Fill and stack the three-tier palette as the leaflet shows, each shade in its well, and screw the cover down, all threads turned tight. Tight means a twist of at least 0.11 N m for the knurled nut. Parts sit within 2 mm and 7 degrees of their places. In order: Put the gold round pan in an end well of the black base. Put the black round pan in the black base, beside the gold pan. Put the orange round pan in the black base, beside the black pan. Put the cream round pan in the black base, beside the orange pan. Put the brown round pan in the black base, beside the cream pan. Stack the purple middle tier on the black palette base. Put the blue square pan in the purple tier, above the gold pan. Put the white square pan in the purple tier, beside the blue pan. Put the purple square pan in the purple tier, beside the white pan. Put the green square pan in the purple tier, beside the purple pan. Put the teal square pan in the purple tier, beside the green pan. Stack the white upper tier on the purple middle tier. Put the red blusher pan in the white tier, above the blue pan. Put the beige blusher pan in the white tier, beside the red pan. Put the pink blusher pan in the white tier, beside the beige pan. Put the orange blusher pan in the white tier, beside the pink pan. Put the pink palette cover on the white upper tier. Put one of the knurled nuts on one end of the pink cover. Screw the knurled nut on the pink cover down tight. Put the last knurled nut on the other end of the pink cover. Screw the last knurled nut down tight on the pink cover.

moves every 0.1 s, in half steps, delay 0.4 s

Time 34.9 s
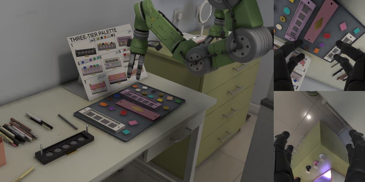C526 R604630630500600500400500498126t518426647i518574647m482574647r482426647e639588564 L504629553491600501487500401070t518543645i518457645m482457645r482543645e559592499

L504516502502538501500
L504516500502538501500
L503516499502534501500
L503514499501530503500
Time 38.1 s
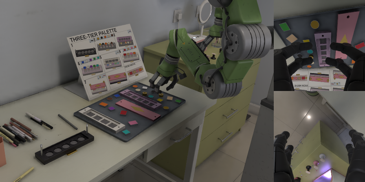C526 R604630630500600500400500498126t518426647i518574647m482574647r482426647e639588564 L536654562482597518427499432031t518525631i518478630m482478630r482522630e572605479

L501498498
hold
L501500498
L501516498
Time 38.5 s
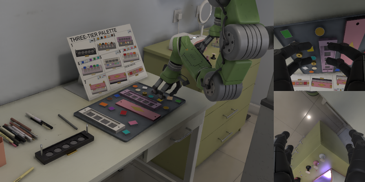C526 R604630630500600500400500498126t518426647i518574647m482574647r482426647e639588564 L537659563482597519427500432030t518523631i518477631m482477631r482523631e572605478

L500530500
L500542500
L498544499500500500500
L501540498
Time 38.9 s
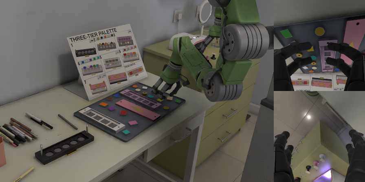C526 R604630630500600500400500498126t518426647i518574647m482574647r482426647e639588564 L538659563482596519427500432030t518523631i518477631m482477631r482523631e572605477

L501528498
L502522496
L501516498
L501508498500500500500
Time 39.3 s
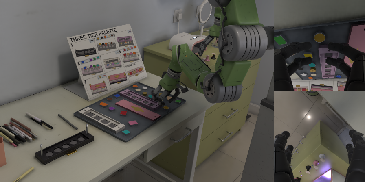C526 R604630630500600500400500498126t518426647i518574647m482574647r482426647e639588564 L537668563482597519427500432030t518523631i518477631m482477631r482523631e572607478

L501502498
hold
hold
Lt500495500i500505500m500505500r500495500
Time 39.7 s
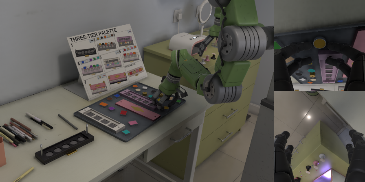C526 R604630630500600500400500498126t518426647i518574647m482574647r482426647e639588564 L537673563482597519427500432030t518523631i518477631m482477631r482523631e572608478

hold
Li500505500m500505500r500495500
Lt500497500i500505500m500505500r500495500
Lt500501499i500502499m500501499r500499499
Lt500500498i500503498m500502498r500498498
L501488498
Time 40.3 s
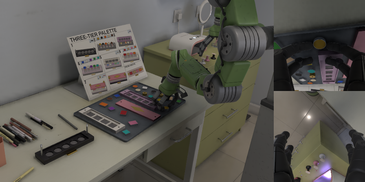C526 R604630630500600500400500498126t518426647i518574647m482574647r482426647e639588564 L537673563482597519427500432023t518520631i518480631m482480631r482520631e572608478

L501468498t500498499i500504499m500503499r500497499
L495444496500496500500t500498500i500503500
L486426491500490500500
L462430478500482500500t500497500i500503499
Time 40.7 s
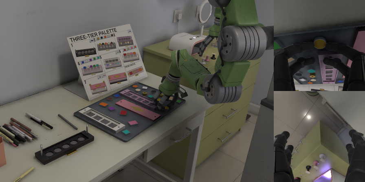C526 R604630630500600500400500498126t518426647i518574647m482574647r482426647e639588564 L537673563482597518427500432020t518519630i518483630m482484629r482516629e572607478

L431454459500472500500i500504498m500501500r500499500
L411476445500464500500
L403490439500462500500
L401494438499464502500
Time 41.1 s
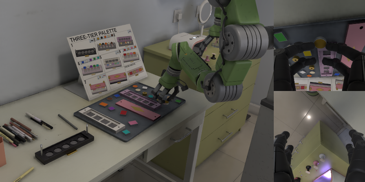C526 R604630630500600500400500498126t518426647i518574647m482574647r482426647e639588564 L535660562481597518430500429019t518519630i518483631m482486629r482514629e573605478

L401494438499464502500
L408494432497464501500
L415494422499464502500
L424496413499462502500
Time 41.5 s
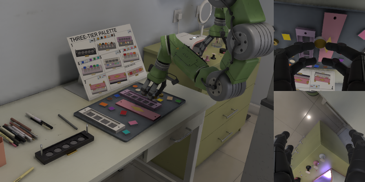C526 R604630630500600500400500498126t518426647i518574647m482574647r482426647e639588564 L517656550479597514449501414019t518519631i518483631m482487629r482513629e575605481

L426494408498462504500
L426494410496462503500
L422494412497462501500
L418494417499462502500
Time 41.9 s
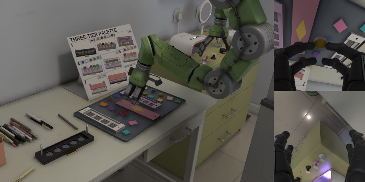C526 R604630630500600500400500498126t518426647i518574647m482574647r482426647e639588564 L498655536476597508473501404019t518519631i518483631m482487629r482513629e574605486

L418494417499462502500
L418494417497462501500
L418494415497460501500
L418494415499460502500
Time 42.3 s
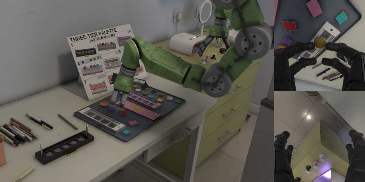C526 R604630630500600500400500498126t518426647i518574647m482574647r482426647e639588564 L484654519475597501496500400019t518519631i518483631m482487629r482513629e570605489

L418494415499462502500
L418492417499462502500
L419492418499462502500
L419492418497462501500
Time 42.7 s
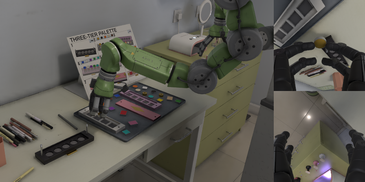C526 R604630630500600500400500498126t518426647i518574647m482574647r482426647e639588564 L464653500476597493527500404019t518519631i518483631m482487629r482513629e553603492

L418492415497460501500
L425496420498464504500
L433506431498470504500
L451518450499480502500
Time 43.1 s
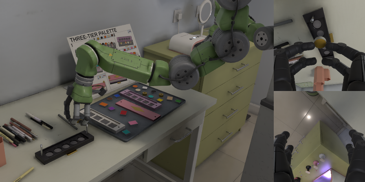C526 R604630630500600500400500498126t518426647i518574647m482574647r482426647e639588564 L449652485478597488549500413019t518519631i518483631m482487629r482513629e540600490

L473526472
L490524489
L498512499
hold
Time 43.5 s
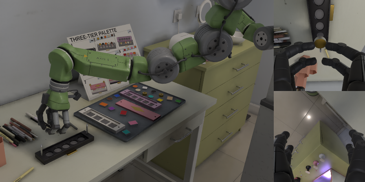C526 R604630630500600500400500498126t518426647i518574647m482574647r482426647e639588564 L432653467482597482571500429019t518519631i518483631m482487629r482513629e519591485

L504498502499500502500
L503498499
L503506499
L505520498
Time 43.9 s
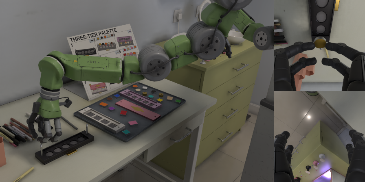C526 R604630630500600500400500498126t518426647i518574647m482574647r482426647e639588564 L429657465483597481572500431019t518519631i518483631m482487629r482513629e517591484

L507528499
L505528498
L503520499
hold
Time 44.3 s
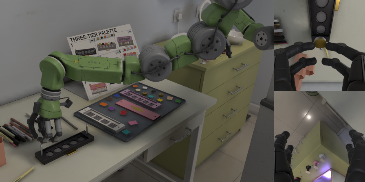C526 R604630630500600500400500498126t518426647i518574647m482574647r482426647e639588564 L430657465482597481572500431019t518519631i518483631m482487629r482513629e518592484

hold
hold
hold
hold
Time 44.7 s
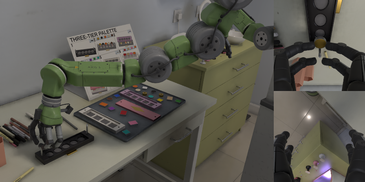C526 R604630630500600500400500498126t518426647i518574647m482574647r482426647e639588564 L430663464482597481572500431019t518519631i518483631m482487629r482513629e518593484

hold
hold
L502496501
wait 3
L503510499
L503522499
